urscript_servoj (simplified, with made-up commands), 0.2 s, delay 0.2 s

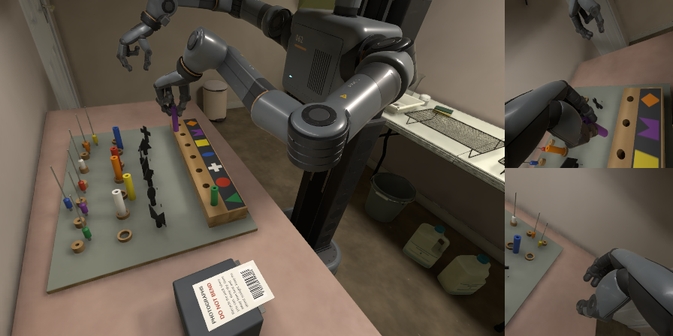R joints 27 96 -21 102 -98 59 -153, 558 -368 1021, 0 1 -100, 99 -10 0, 34, tips 16 21 123, 26 72 124, 6 73 125, -13 40 67. L joints 66 39 -66 120 49 -68 48, 495 -100 975, 2 -2 -100, -69 72 -3, 5, tips 16 -34 123, 24 -53 124, 6 -58 125, -14 -43 56. Torso joints 625. Base. Camera 621 606 1315, -40 -69 -60, -90 43 10
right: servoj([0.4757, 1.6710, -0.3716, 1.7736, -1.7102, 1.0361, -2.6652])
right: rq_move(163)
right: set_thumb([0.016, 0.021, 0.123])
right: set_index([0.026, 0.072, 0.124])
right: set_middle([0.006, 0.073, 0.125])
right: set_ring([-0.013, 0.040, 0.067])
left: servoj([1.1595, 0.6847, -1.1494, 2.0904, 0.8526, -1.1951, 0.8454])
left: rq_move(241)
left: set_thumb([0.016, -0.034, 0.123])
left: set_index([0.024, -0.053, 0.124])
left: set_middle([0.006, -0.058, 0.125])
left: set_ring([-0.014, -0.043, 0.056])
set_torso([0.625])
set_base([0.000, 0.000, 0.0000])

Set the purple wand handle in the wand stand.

right: servoj([0.4772, 1.6696, -0.3721, 1.7740, -1.7114, 1.0372, -2.6642])
right: rq_move(162)
right: set_thumb([0.017, 0.021, 0.123])
left: servoj([1.1432, 0.5651, -1.2290, 2.0571, 0.7179, -1.2053, 0.9394])
left: rq_move(255)
left: set_thumb([0.022, -0.071, 0.104])
left: set_index([0.022, -0.034, 0.115])
left: set_middle([0.006, -0.038, 0.114])
left: set_ring([-0.013, -0.042, 0.057])
set_base([0.000, 0.000, -0.0003])
